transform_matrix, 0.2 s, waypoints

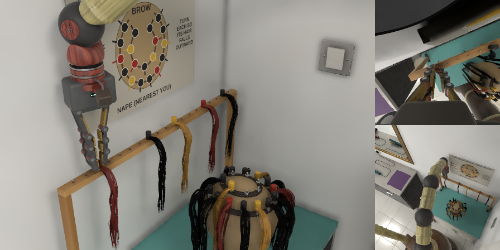R 697 346 1082, 0 0 -100, -19 -98 0, 12. Base. Camera 15 746 1543, 64 -62 -45, -70 -72 0
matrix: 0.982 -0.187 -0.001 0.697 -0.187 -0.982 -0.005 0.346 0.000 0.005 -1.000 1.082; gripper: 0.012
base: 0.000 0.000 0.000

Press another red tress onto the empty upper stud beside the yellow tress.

matrix: 0.982 -0.187 -0.001 0.697 -0.187 -0.982 -0.005 0.346 0.000 0.005 -1.000 1.087; gripper: 0.000
